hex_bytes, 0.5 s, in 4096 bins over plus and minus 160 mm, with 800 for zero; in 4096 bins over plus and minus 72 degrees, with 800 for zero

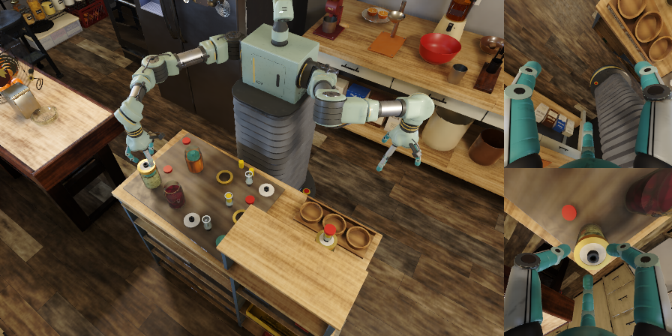R -449 1054 881, 0 100 0, -36 0 -93, 62, tips 0 -39 147, 35 20 147, -34 19 147. L 501 940 785, 0 100 0, -77 0 -64, 142, tips 0 82 147, 71 -41 147, -71 -41 147. Base. Camera 1221, -1 79 62, 100 1 0

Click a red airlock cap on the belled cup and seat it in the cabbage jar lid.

8B959B90B80080497AB448007F67FB7FA7FB7FF8048077FD800800800800800800000800800800800800800800800800800800800
